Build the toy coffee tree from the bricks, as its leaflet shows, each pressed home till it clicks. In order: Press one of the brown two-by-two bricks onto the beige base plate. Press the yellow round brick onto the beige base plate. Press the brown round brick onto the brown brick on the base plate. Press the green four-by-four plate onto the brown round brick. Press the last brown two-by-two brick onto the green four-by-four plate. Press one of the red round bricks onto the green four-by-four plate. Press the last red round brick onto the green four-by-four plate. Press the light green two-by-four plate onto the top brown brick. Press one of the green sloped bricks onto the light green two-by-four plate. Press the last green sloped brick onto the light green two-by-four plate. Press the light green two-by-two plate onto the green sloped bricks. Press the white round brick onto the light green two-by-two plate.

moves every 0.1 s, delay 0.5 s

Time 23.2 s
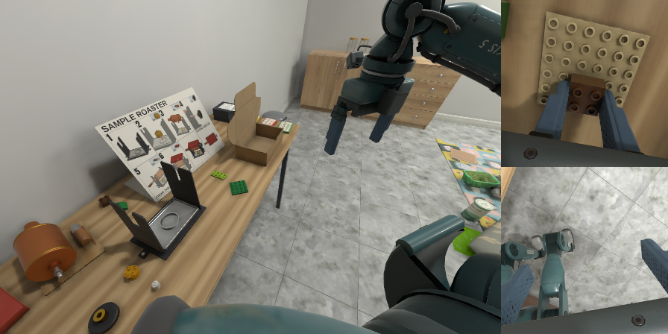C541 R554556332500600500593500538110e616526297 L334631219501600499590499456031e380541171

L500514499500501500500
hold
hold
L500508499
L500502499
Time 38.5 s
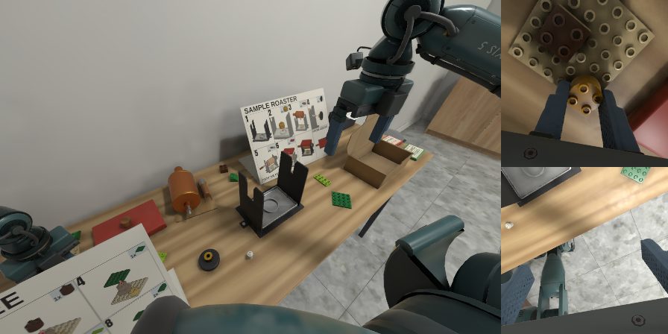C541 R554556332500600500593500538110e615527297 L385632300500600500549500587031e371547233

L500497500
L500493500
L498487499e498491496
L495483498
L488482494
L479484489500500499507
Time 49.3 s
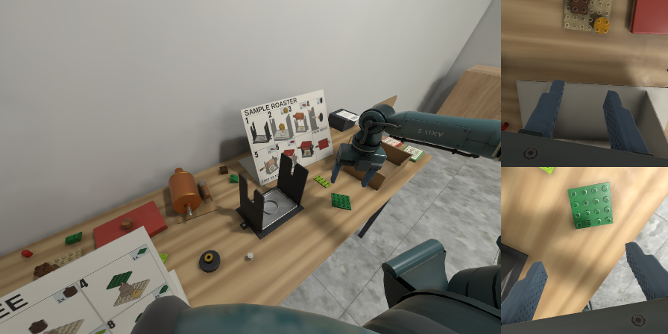C541 R579609357500600500598500479081e618537295 L387578284500600501589500546042e368533211

R500505500 L526452487499501499500
L526452487500504500500e507474509
L527452486500505500500e511464502
L528453486500506500500e515458497
L527454487500506499500e518457494
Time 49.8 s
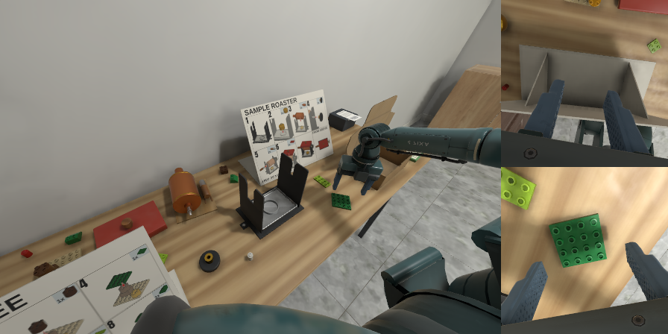C541 R585624362500600500597500474081e615539300 L398553276500600501585499552042e369526211

L524459488500506499500e519460492
L520465489500505500500e519466491
L515474492500503500500e516475492
L509484495500502500500e511485495
L504492498e505492497
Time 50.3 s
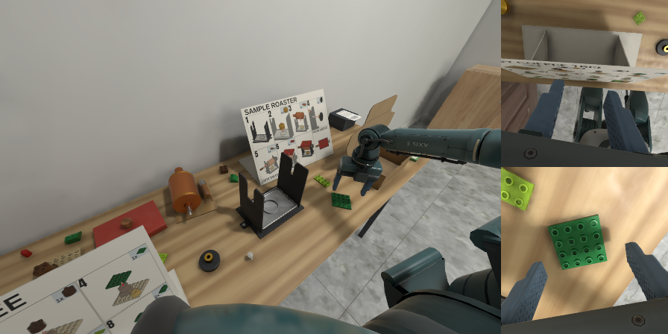C541 R585624362500600500597500474081e615539300 L412527268500600500589500546042e374510213

hold
hold
hold
hold
R499506500
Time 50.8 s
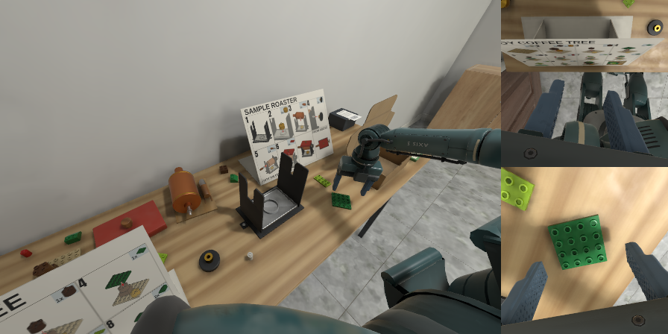C541 R585624362500600500597500474081e615539300 L421513264500600500592500540042e382494209

R498513501
R497520501
R496524500
R497523500
R498519500
R499512500
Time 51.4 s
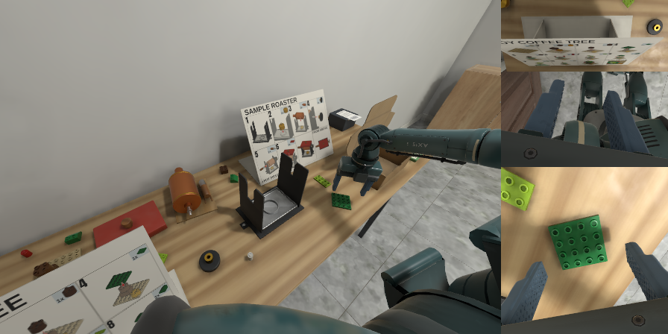C541 R585625362500600500597500474081e615539300 L421513264500600500592500540042e383494209

R500506500
hold
hold
hold
R500500500500500500460
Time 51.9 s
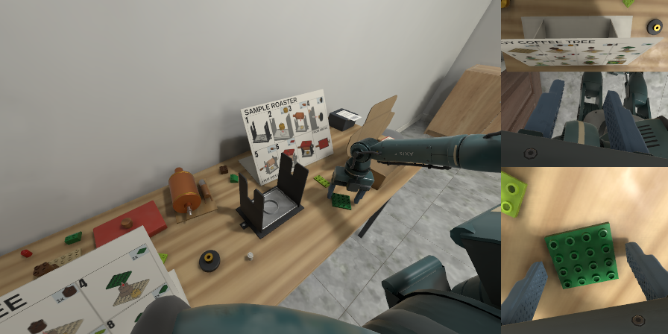C541 R583636362500600500597500474081e611541304 L421513264500600500592500540042e383494209

R500500500500500500460
R500500500500500500460
R500500500500500500460
R500500500500500500460
R500500500500500500490
R500499500500500500490
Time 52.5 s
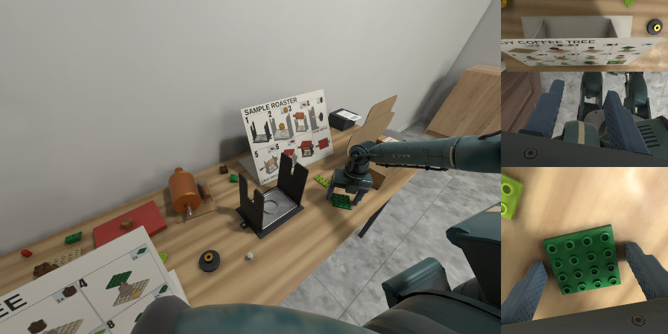C541 R583637362500600500597500474077e611542305 L421513264500600500592500540042e383494209

R500497500500500500490 L499500500
R500492500 L497500501
R500487500 L496500501
R498481502500501500500 L496500501500499500500e501499498
R494475504500502500500 L497500501e502498497
R489468507500503500500 L498500501e502498498
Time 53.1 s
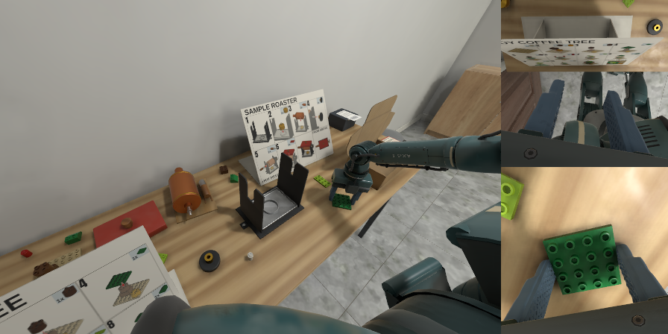C541 R583637362500600500597500474063e611542305 L421513264500600500592500540042e383494209

R485463510500504500500
R482459513499504500500 L499500500
R480456515499505500500
R479456516500506500500
R479456517500507500500e487484512
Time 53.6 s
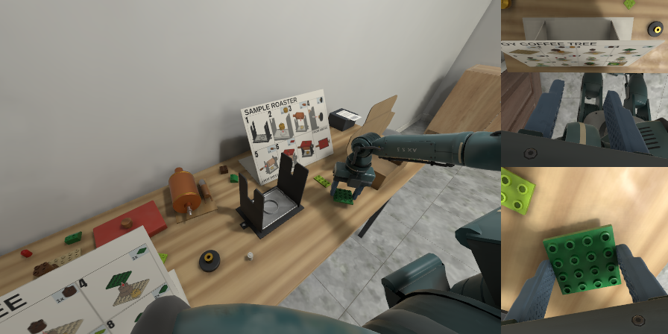C541 R582629363500600500596500473063e613540303 L419513264500600500591500541042e383494209

R480457517500508500500
R480455518500508501500
R482459517500508501500
R484463517500508500500
R488472514500506500500
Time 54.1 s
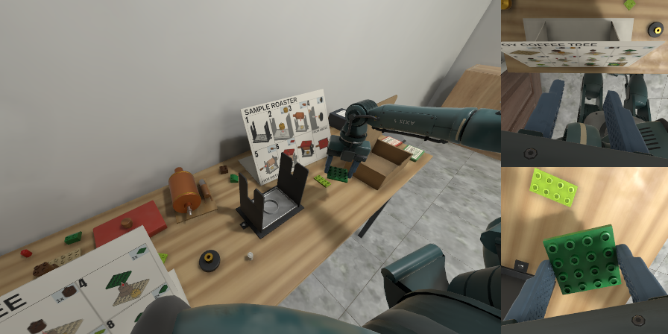C541 R573607370500600500594500465063e610535306 L419513265500600500591500541042e383494208

R493481509500504500500
R497490505
R498496502500501500500
hold
R500500500
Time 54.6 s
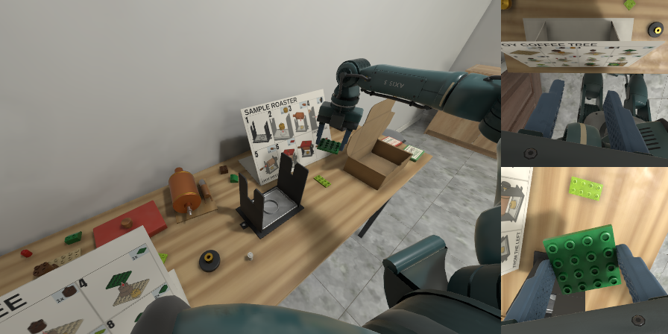C541 R563586379500600500588500452063e601528314 L419513265500600500591500541042e383494208

hold
B500500502
B499500507
B498499515
B498499523
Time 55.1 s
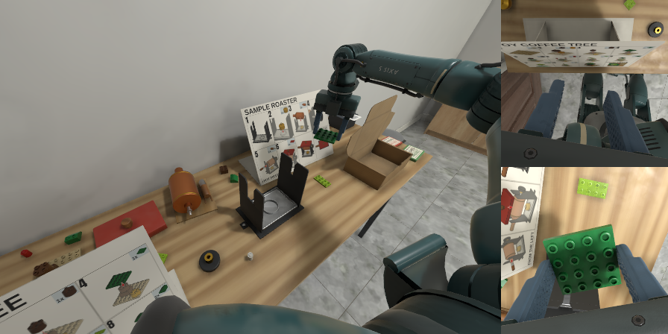C541 R561580382500600500585500448063e597526316 L419513265500600500591500541042e383494208

B497499531
B496498539
B496498547
B496498553
B495498559
B494497566
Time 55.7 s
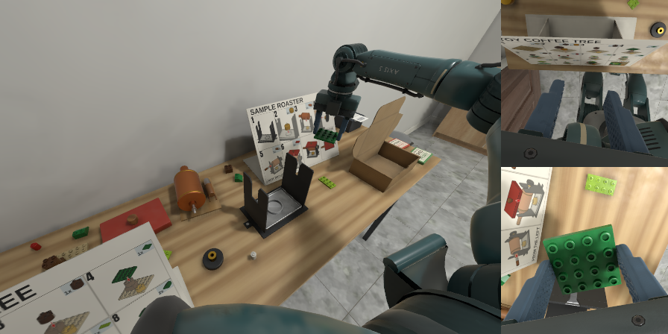C541 R561580382500600500585500448063e597526316 L419513265500600500591500541042e383494208

B493496570
B493496575
B493497578
B493497582
B492496583
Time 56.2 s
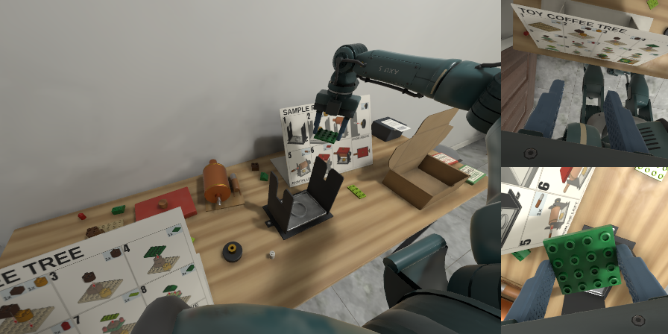C541 R561580382500600500586500448063e597526316 L419513265500600500591500541042e383494208

B492496586
B492496585
B493496586
B493496584
B493496583
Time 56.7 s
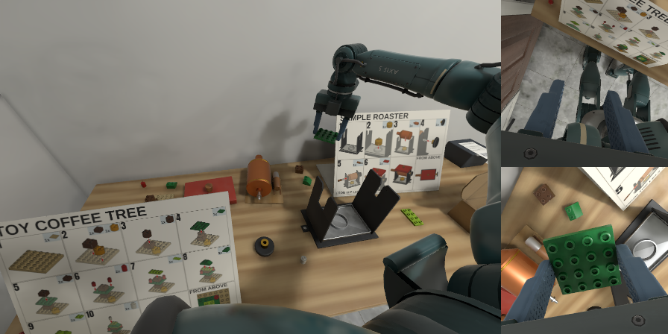C541 R561580382500600500586500448063e598526316 L419513265500600500591500541042e383494208

B492496581
B493497579
B493497575
B494497569
B494497565
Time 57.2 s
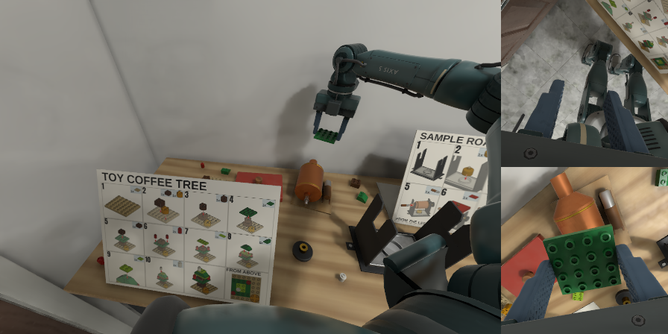C541 R561580382500600500586500448063e597526316 L419513265500600500591500541042e383494208

B495497559
B495498552
B496498545
B497499538
B497499531
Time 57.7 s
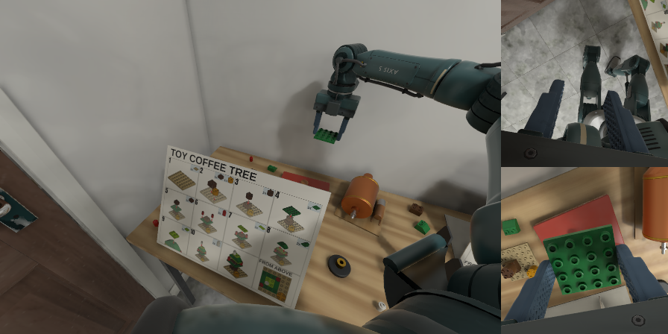C541 R561580382500600500586500448063e598526316 L419513265500600500591500541042e383494208

B498499522
B499499514
hold
hold
hold
